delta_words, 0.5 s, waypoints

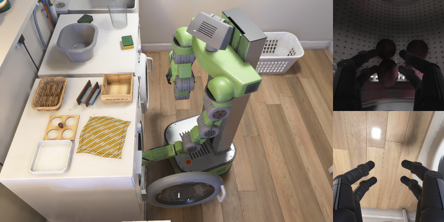R 63 1493 1444, -1 100 3, -98 0 -19, 50, tips 18 -33 146, 18 33 147, -18 33 147, -18 -33 146. L -294 1612 726, -61 79 -2, -3 0 100, 39, tips 18 27 147, 18 -28 147, -18 -28 146, -18 28 147. Base. Camera 1914, 0 79 61, 100 0 0

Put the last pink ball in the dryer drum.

R right 0 tipaway 0 open 1t500500500i500500500m500500500r500499501 L left 2 down 28 tipaway 0 open 1t500500500i500500500m500508499r500493498 B500500500
